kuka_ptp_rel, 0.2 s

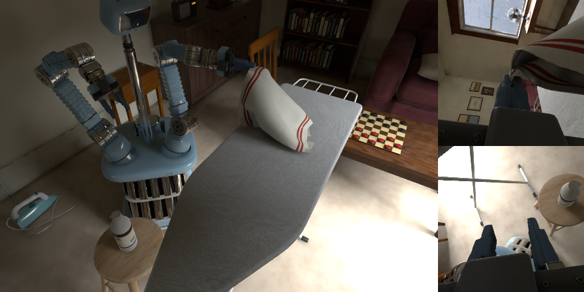R joints -34 -8 14 92 -12 72 20, 350 -30 975, 44 43 -79, 48 -86 -20, 45. L joints 49 -38 33 104 -69 41 -23, 351 450 1100, 52 85 -5, -3 -4 -100, 2. Torso joints 244. Camera 1224 158 1521, -74 15 -65, 20 98 0

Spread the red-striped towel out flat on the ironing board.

R: PTP_REL {A1 -1.91, A2 -1.15, A3 1.94, A4 2.56, A5 0.43, A6 -7.24, A7 -1.03}
L: PTP_REL {A1 -1.71, A2 0.99, A3 1.08, A4 -5.43, A5 2.19, A6 3.13, A7 -4.80}
L: GRIP(0.1)
